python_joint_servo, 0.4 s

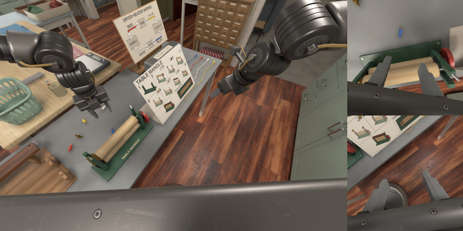R joints 111 42 -101 133 -69 -9 -29, 479 -200 311, 37 21 -90, 49 -87 0, 64. L joints 110 40 -122 115 -66 5 12, 473 298 208, 1 0 -100, 50 -87 1, 52. Torso joints 875. Base. Camera 114 0 693, 56 -3 -83, -5 -100 0
right.servo_j([1.939, 0.739, -1.771, 2.323, -1.208, -0.153, -0.505])
right.gripper.move(0.064)
left.servo_j([1.915, 0.696, -2.138, 2.005, -1.154, 0.092, 0.206])
left.gripper.move(0.052)
torso.move(0.875)
base.move(0.000, 0.000, 0.000)

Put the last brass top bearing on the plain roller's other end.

right.servo_j([1.942, 0.737, -1.771, 2.329, -1.210, -0.152, -0.496])
left.servo_j([1.915, 0.699, -2.137, 2.007, -1.154, 0.094, 0.205])
base.move(0.102, 0.002, 0.049)
